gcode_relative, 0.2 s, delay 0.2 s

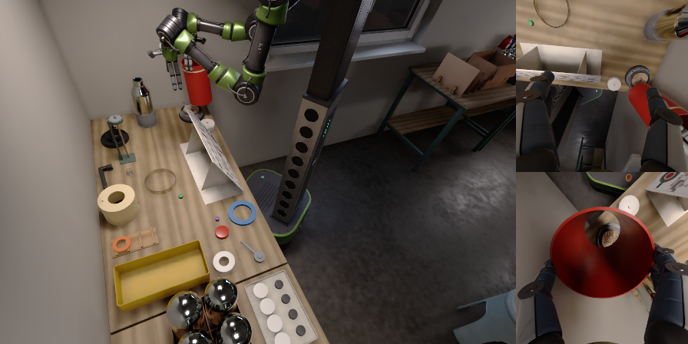R 583 23 318, -11 -4 -99, -32 95 0, 126, tips 0 -74 145, 12 71 146, -12 71 147. L 474 294 389, 0 0 -100, 83 -56 0, 126, tips 0 75 145, 12 -74 147, -12 -74 147. Base. Camera -335 1090 1041, 27 -62 -74, -86 -50 11

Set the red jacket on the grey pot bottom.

T1 G91 G1 X0.8 Y8.6 Z-3.8 A0.9 B-1.3 C12.3 S112.9
